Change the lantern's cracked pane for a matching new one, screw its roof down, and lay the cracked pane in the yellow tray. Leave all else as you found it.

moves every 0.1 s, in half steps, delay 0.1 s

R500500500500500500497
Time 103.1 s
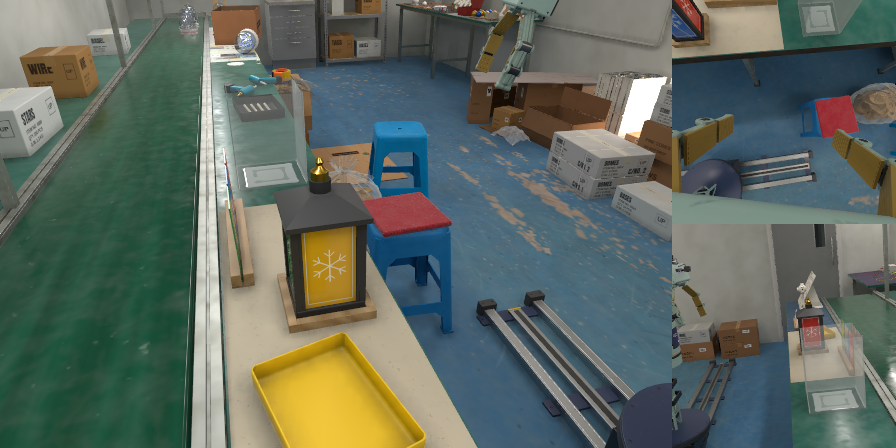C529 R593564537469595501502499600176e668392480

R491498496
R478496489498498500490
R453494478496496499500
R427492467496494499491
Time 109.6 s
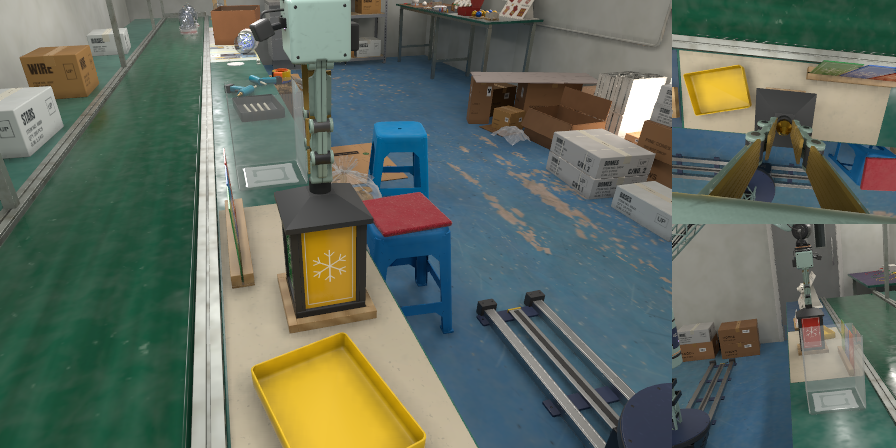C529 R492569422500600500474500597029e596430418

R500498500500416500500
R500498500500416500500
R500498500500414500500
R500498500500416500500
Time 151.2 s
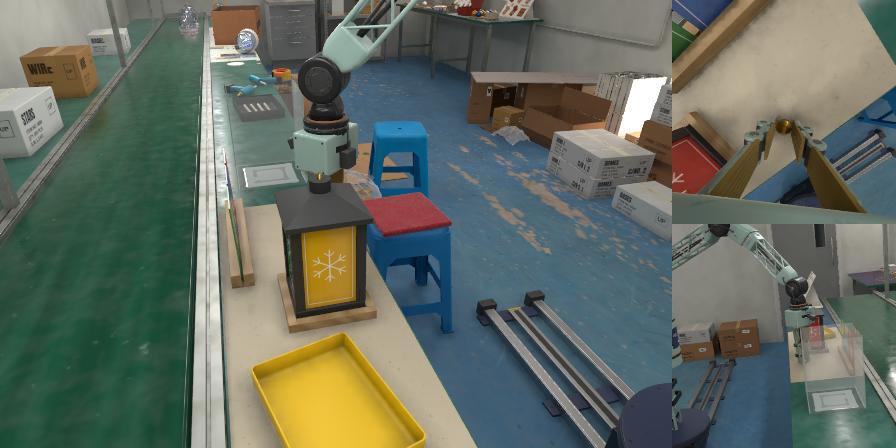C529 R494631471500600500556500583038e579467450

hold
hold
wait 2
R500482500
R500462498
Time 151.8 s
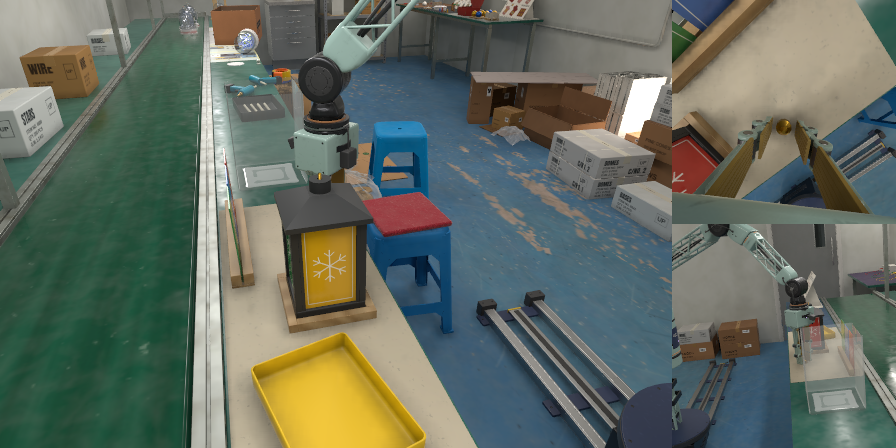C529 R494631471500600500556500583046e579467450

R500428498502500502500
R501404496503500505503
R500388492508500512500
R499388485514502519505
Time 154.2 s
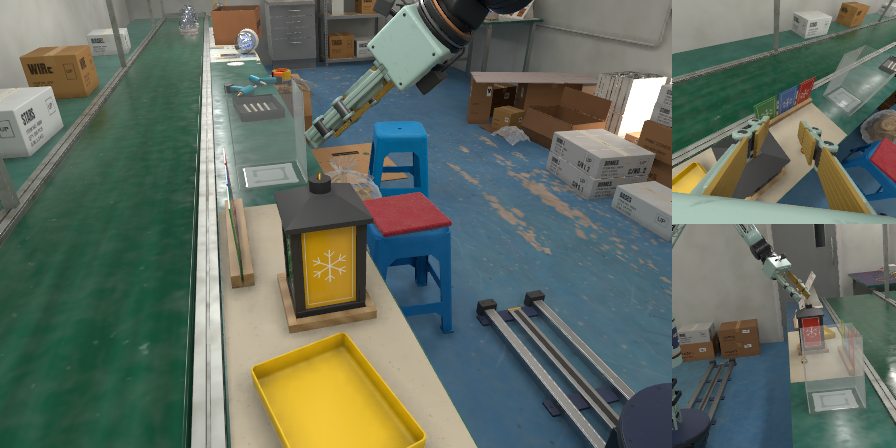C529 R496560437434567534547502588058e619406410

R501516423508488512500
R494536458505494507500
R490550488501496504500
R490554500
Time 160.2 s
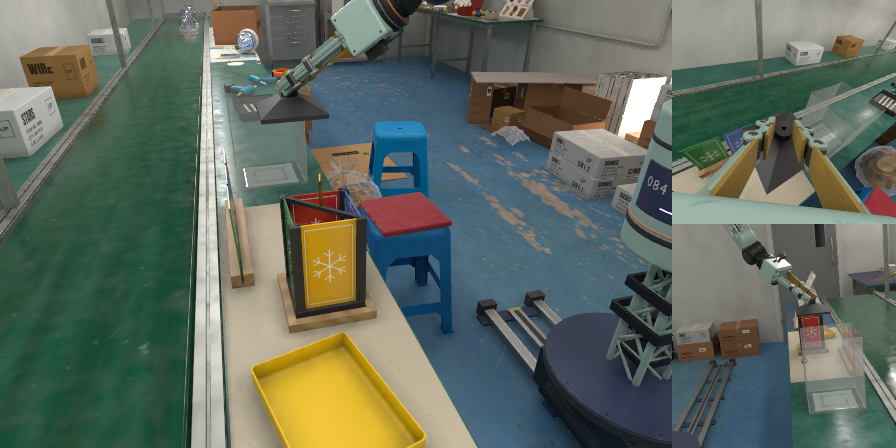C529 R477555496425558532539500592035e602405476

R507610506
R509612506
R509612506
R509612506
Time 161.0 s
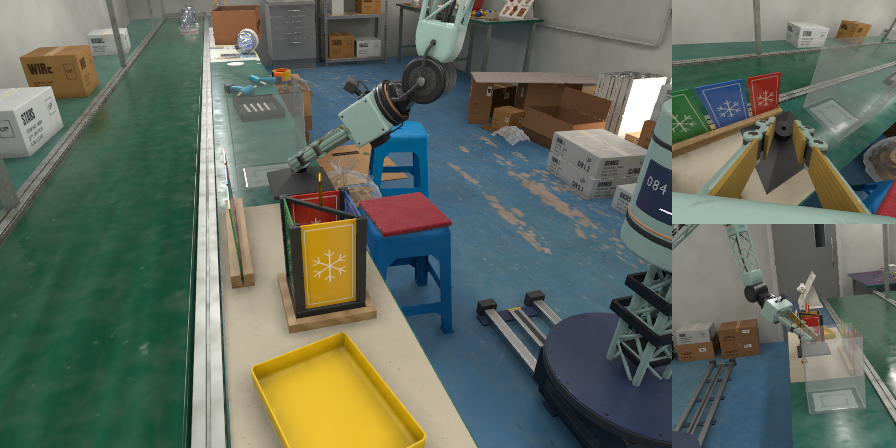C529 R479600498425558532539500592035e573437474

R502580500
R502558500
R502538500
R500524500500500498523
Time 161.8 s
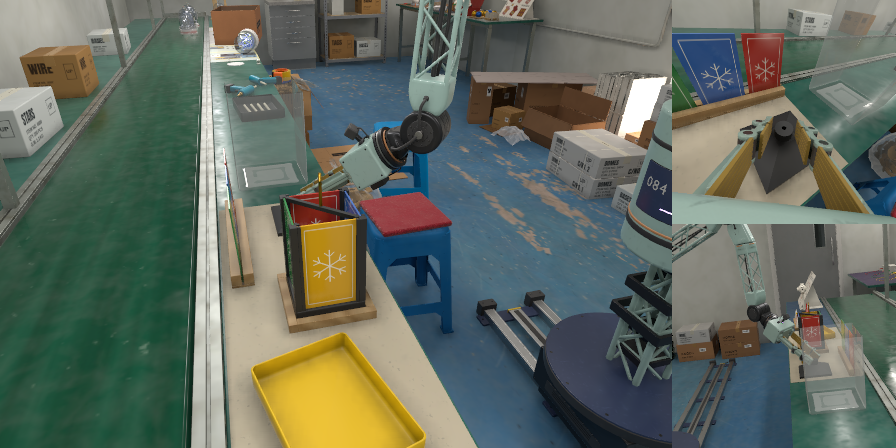C529 R479621499425558532539499592053e563456473

hold
hold
hold
R505484497
R511464494
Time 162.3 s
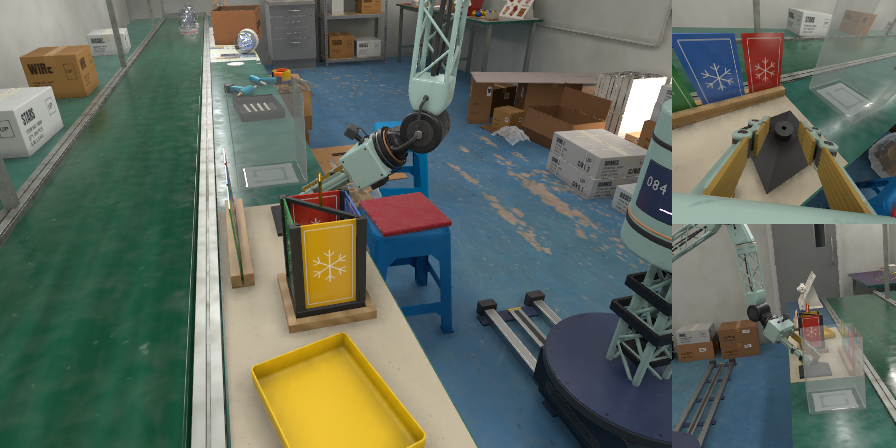C529 R479621499425558532539499592058e563456473

R523434486500502500500
R531416478500506500493
R538404465500516500500
R540404455500524500485
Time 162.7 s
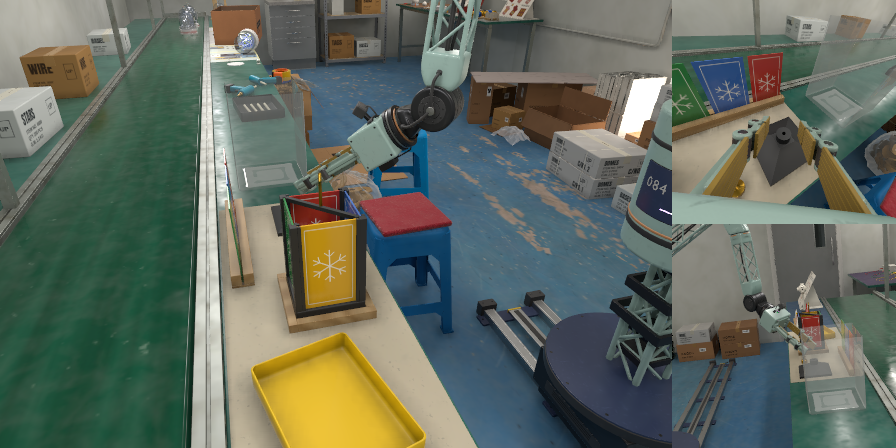C529 R485606495425557534541500591054e569444471

R540410445502530498500
R540412443502534498493
R539420437502536498500
R538428432502536500494
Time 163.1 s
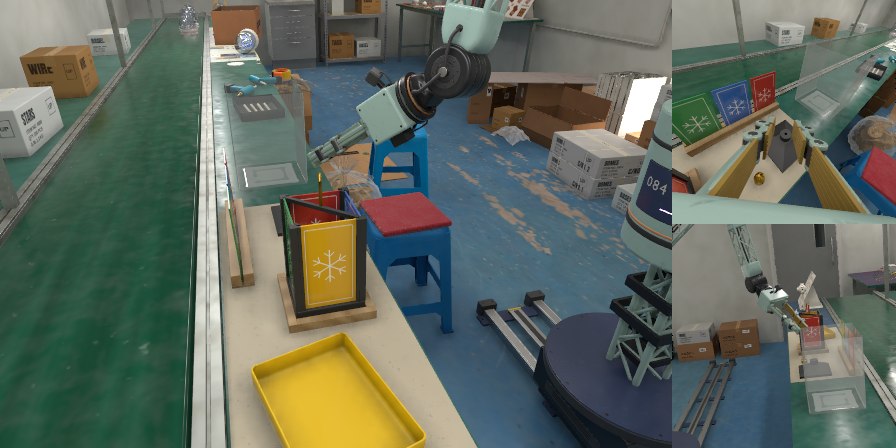C529 R493587484433558547558501581036e584428456

R532438423502536500500
R527448418502536498496
R523456407502538498500
R519466398502540498497
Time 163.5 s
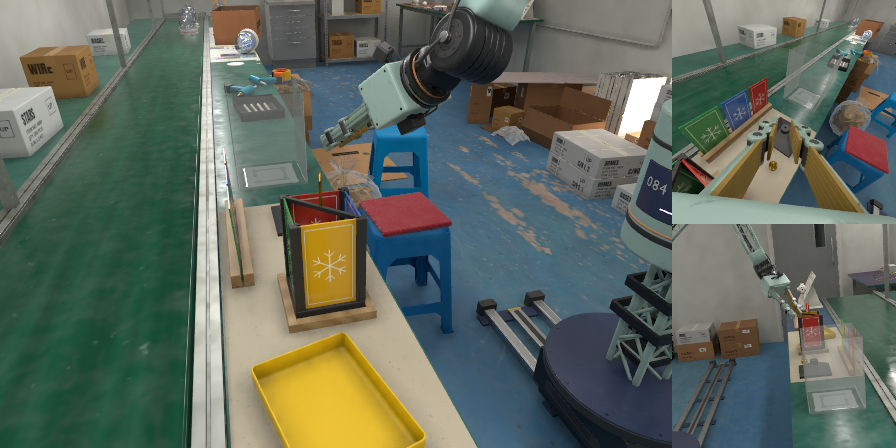C529 R500574468446558562576501565025e595421441

R515478389502540498500
R511488386502540500497
R511496386504540501500
R509502387504538501500
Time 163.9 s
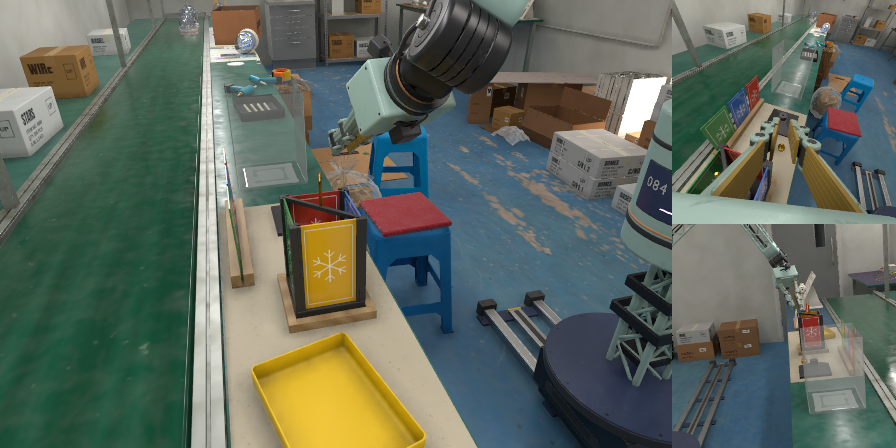C529 R503569445466558574591501541019e597428424

R508524410502530500500
R505556446502518500500
R502574478502508500500
R501570494
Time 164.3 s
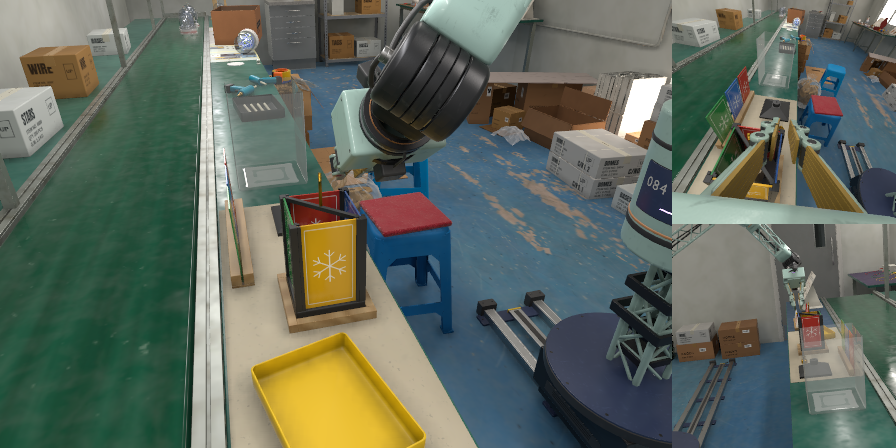C529 R504576429481557580597500524019e592444410

R502554498
R500540500
R500522500
hold
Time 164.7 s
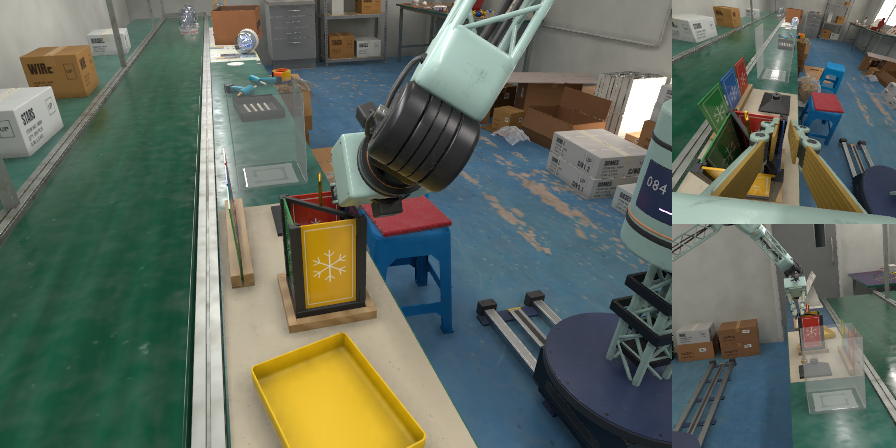C529 R504587429481556580597500523019e588454407

R500502500
R500500500498500500481
hold
hold
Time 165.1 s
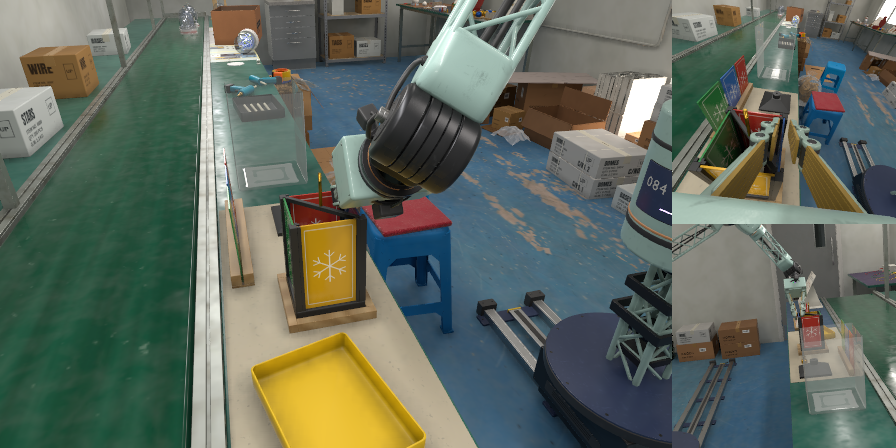C529 R504587429481557580597500523019e588454407

hold
hold
hold
hold
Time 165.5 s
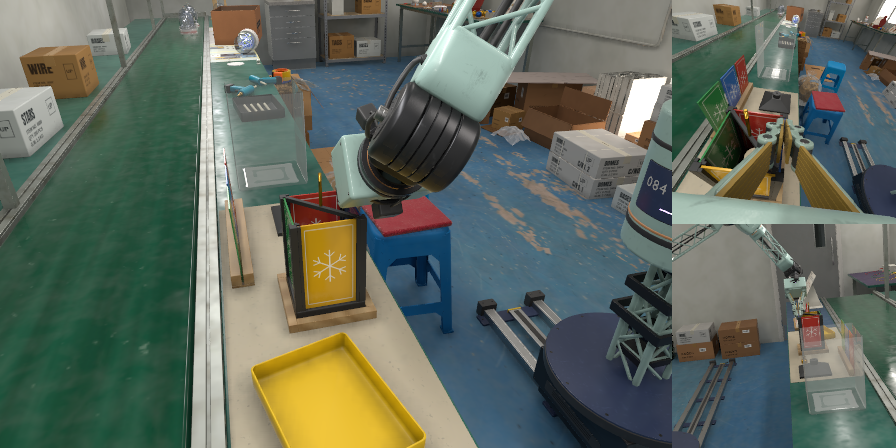C529 R504587429481557580597500523002e588454407

hold
R500486500
R500470500
R500446500
R500428500
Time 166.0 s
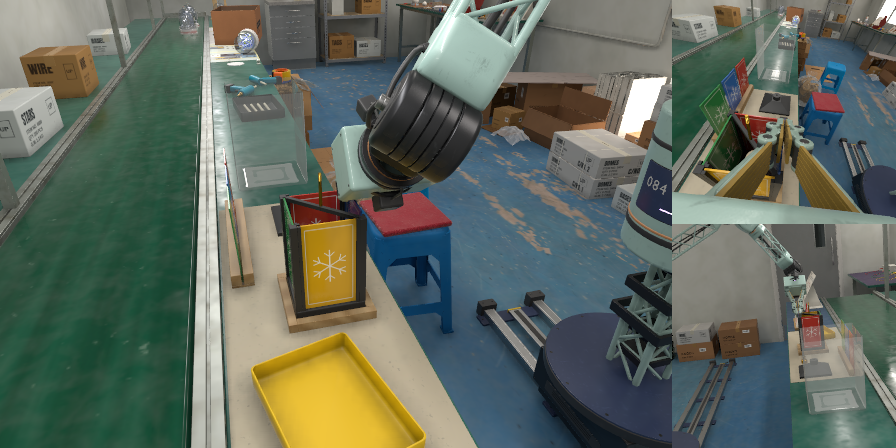C529 R504583429480557580597500524002e589452408

R500408498
R500394498
R500386500
R500384500
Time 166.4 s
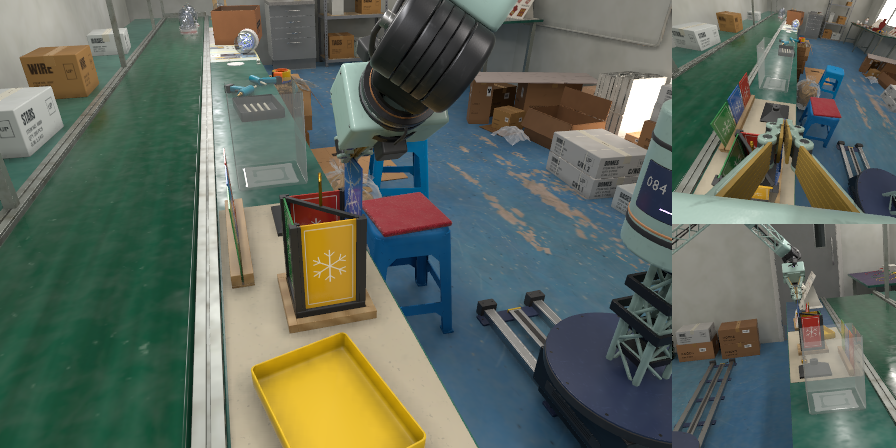C529 R504563429480557579597500524002e595440412

R500386498
R502394490502498500500
R502424462502486498500
R503458433505476497500
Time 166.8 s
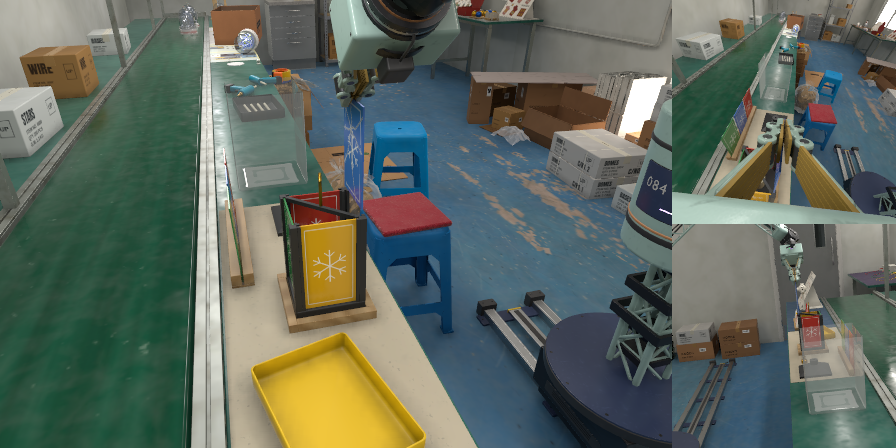C529 R505540427479558579597500526002e602428416

R506490409507468495500
R505506403505462495500
R503514405503460496500
R501516414503460496500
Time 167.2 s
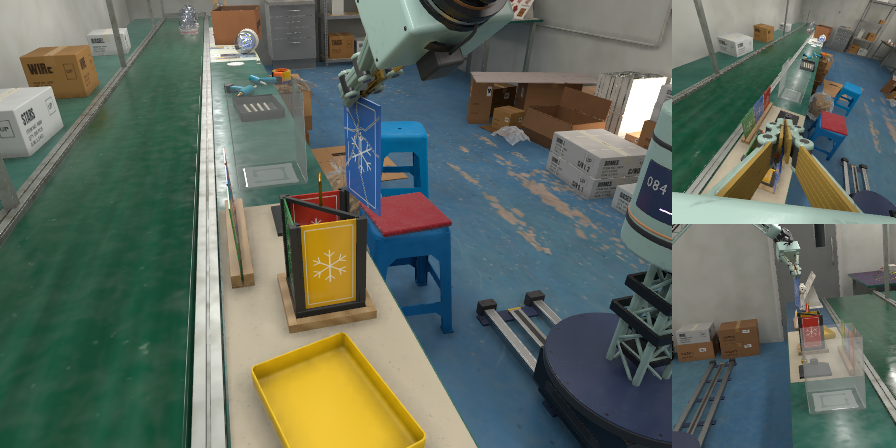C529 R506538409463556574588495547002e610425410

R497516426503460496500
R494518438503460495500
R490520449503460495500
R484522458503460496500
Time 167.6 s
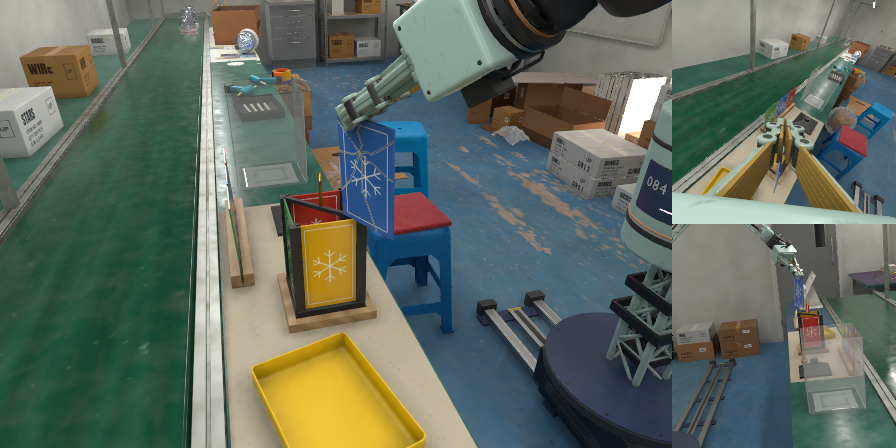C529 R505542394446554564571490569002e617423404

R482522466505460497500
R482522470505460497500
R481522472505460497500
R481524472505460497500
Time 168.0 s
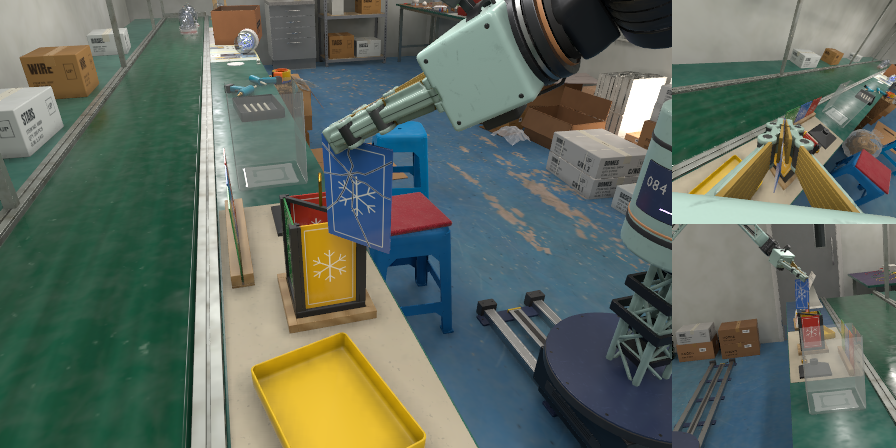C529 R501546386431552550550485585002e620421404

R481524472507460497500
R482524470507460497500
R482524470507460495500
R481522472507460495500
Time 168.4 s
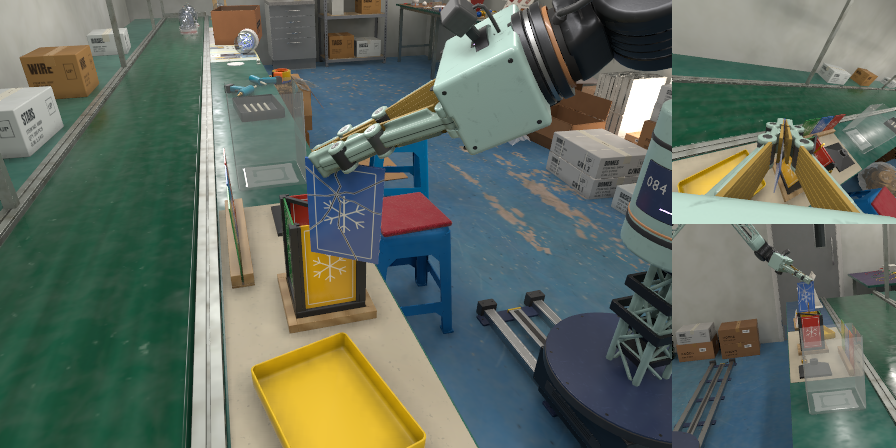C529 R497551380420551532524479595002e620419406

R479522471505460497500
R481522472505458497500
R481522472507458497500
R481524472507460495500
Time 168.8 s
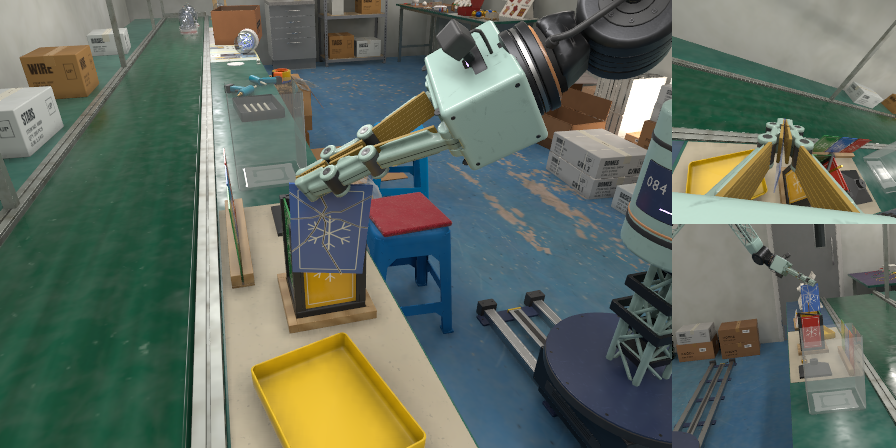C529 R493556373415551512497473596002e618418409

R481524472507460495500
R481526472505460497500
R483534474505460497500
R484548478505464497500
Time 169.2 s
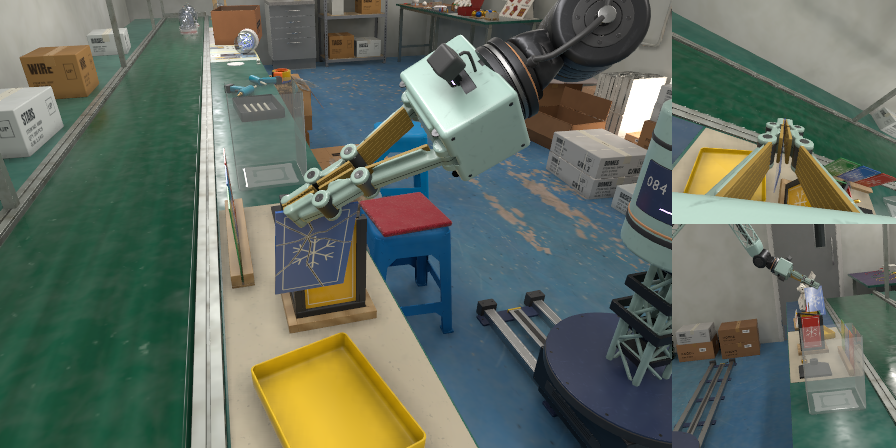C529 R489561367415552492472467590002e614419414

R489562485503474496500
R493570493500484498500
R496562497500492500500
R500546502500496500500
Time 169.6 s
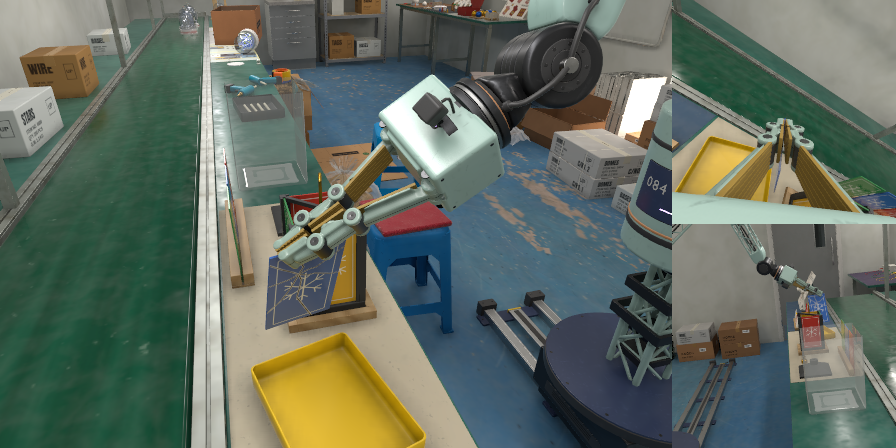C529 R487574363418554480457465583002e606425415

R501524504
hold
hold
hold
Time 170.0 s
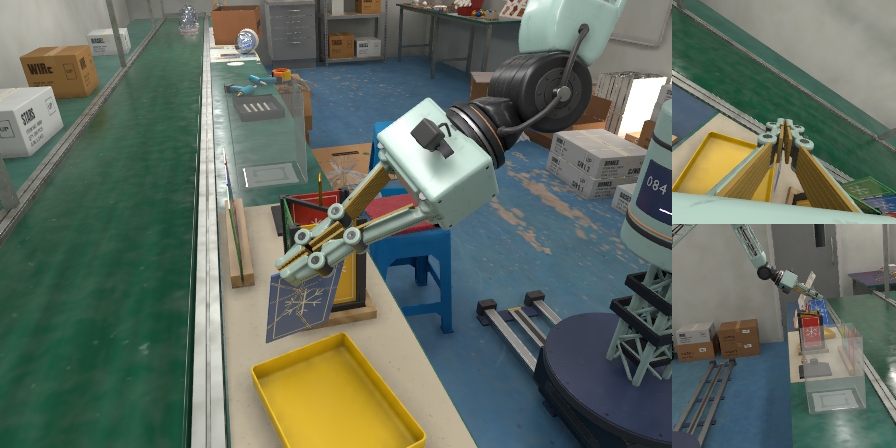C529 R487578364418554479456465583002e602429414

R500500500
R500502500
R500514500
R500532500
R500556500
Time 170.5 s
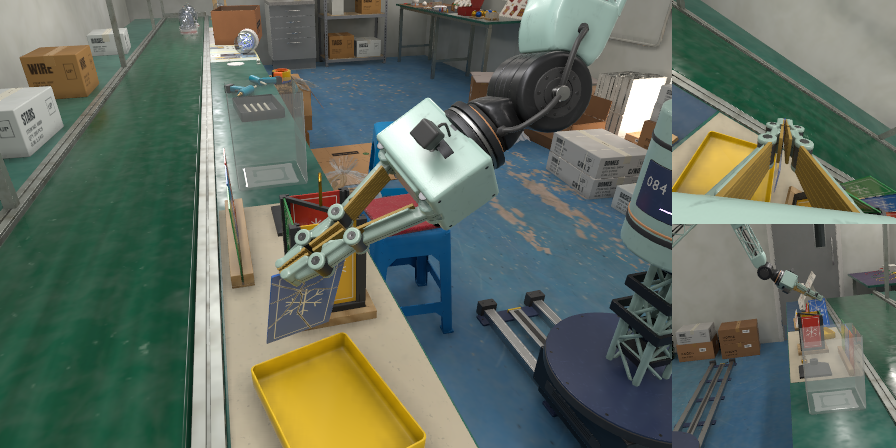C529 R487579364418554479456466583002e602430414

R500570500
R500566500
R500550500
R502530500
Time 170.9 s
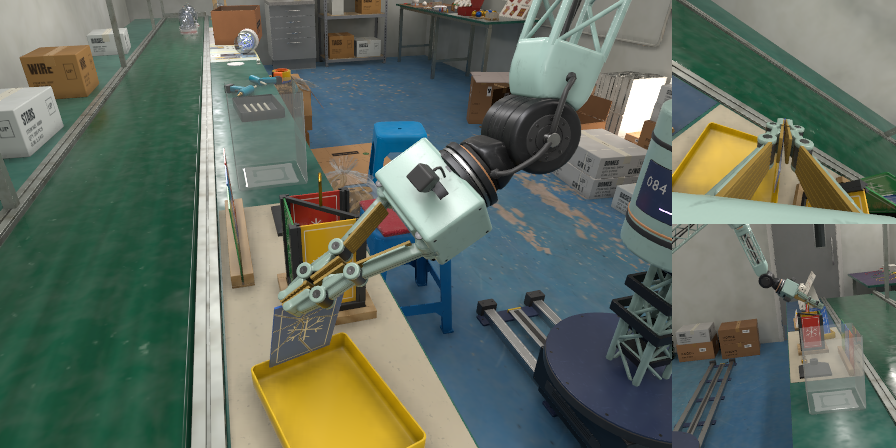C529 R486592364418554479456465583002e596439410

R500522500500500498538
R500510500
hold
hold
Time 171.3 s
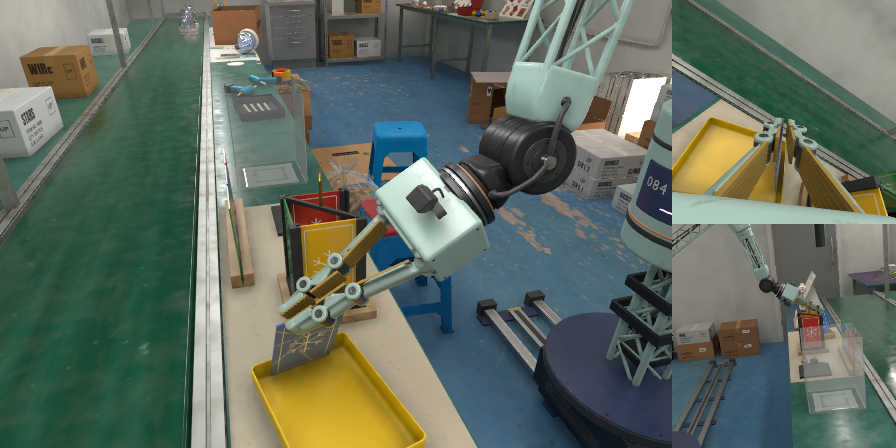C529 R487597364418554479456465583018e594443408

hold
hold
R500502498
R506508489
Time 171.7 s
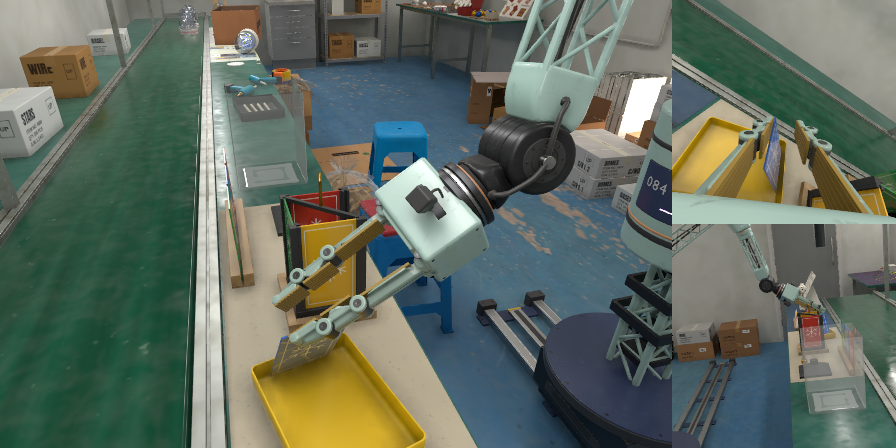C529 R487597364418554479456466583044e594443409

R515516477
R522530464
R525544456
R526554454
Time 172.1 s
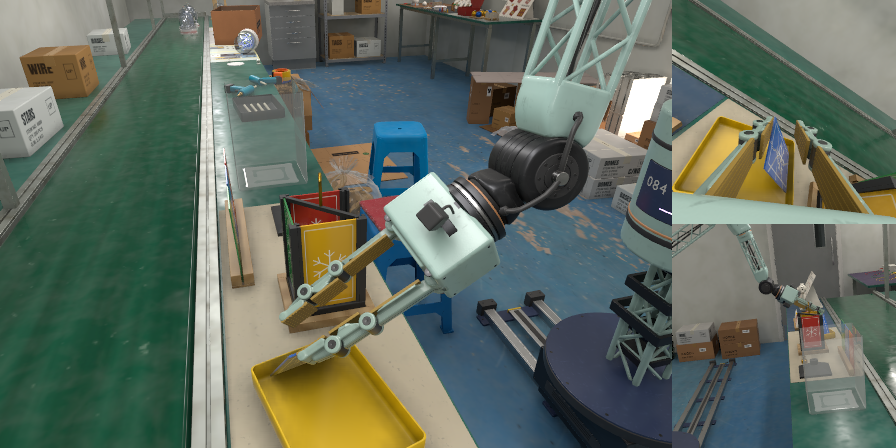C529 R490601358419554479456466583044e595446405

R522558460
R519564465
R516566471
R512560480
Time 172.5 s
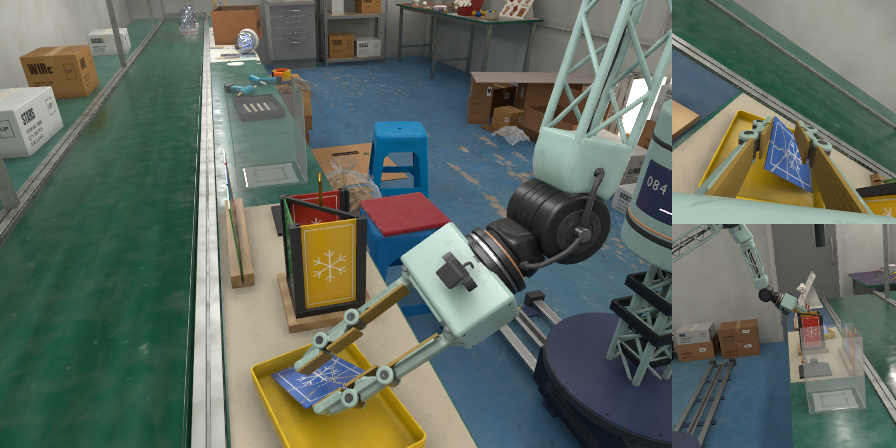C529 R494614350418554480456466583044e596456395

R509556486
R504544491
R503534495
R506520493
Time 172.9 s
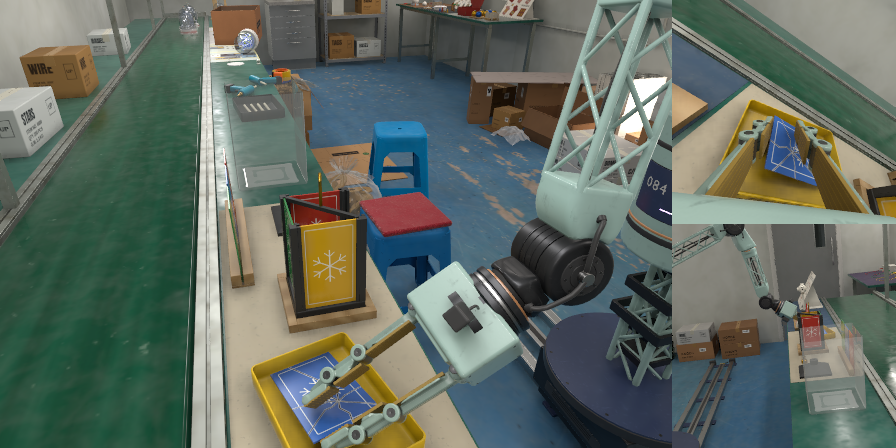C529 R496625347418554480456465583044e594467390

R509510487
R509500484
R508498483
hold
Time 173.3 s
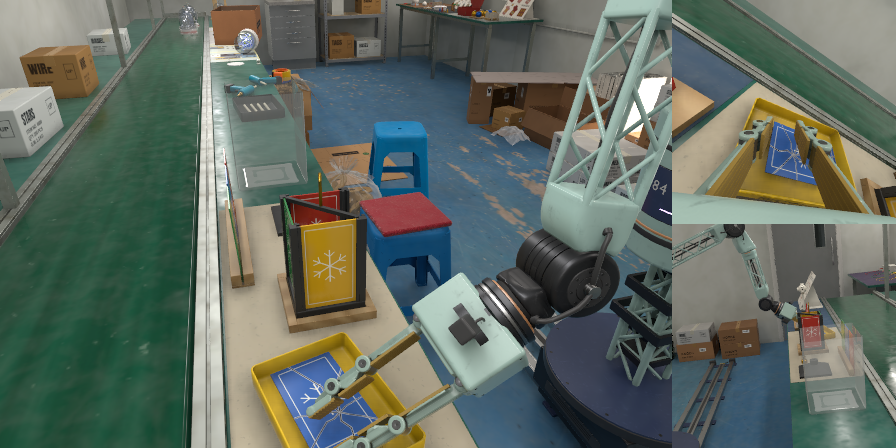C529 R497627344418554479456466583044e595469387

hold
R500498500
hold
hold
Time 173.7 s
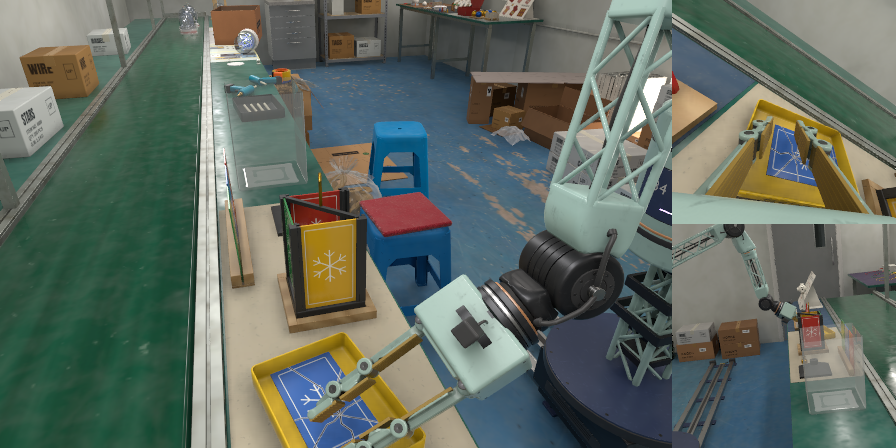C529 R498626343418554479456466583044e595469387

hold
R502484500
R504462503
R505430505500502500500
R502410511500506500497
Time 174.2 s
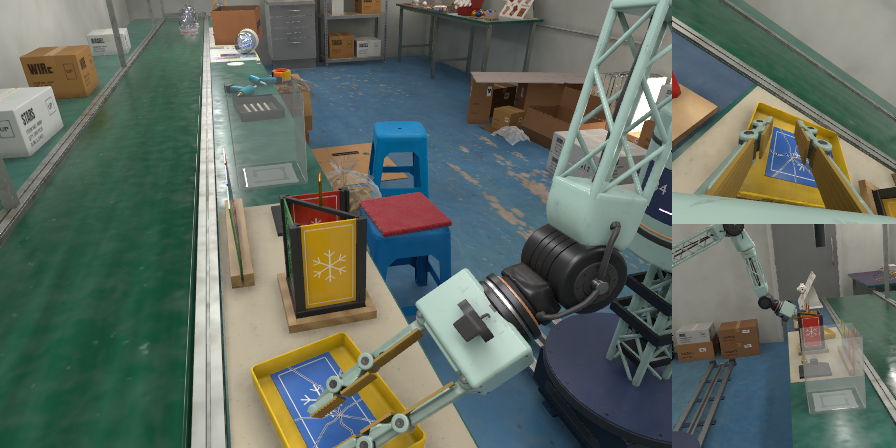C529 R498623343418554479456466583044e596466387

R491400523498516502500
R478404536496528501496
R466420546495536503500
R463428552495538503500
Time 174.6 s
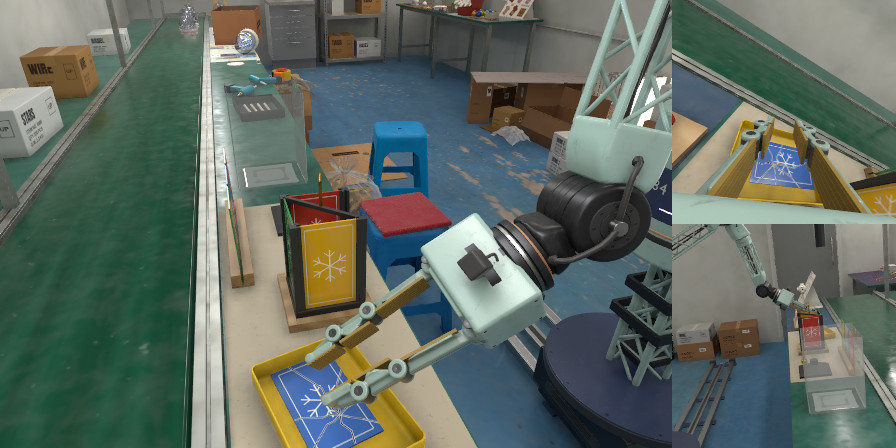C529 R496604348416553486465467588040e602451392

R459436553495540503500
R458434555495542505496
R461436553495542505500
R460440555495542505500
